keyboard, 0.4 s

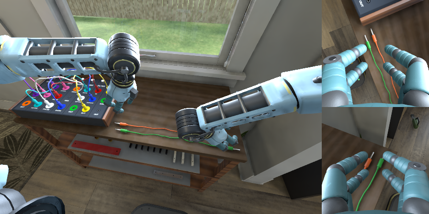R 240 429 245, 75 63 21, 26 1 -97, 25, tips 19 -20 132, 19 21 131, -19 21 131, -19 -21 131. L -141 344 328, -28 93 24, 51 -7 85, 29, tips 18 23 131, 19 -22 131, -19 -23 131, -19 23 131. Base. Camera 538, 0 75 67, 100 0 0

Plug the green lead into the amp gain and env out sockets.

R> d5 f10 s5 l2 L> a22 f24 w2 i1 e10 j5
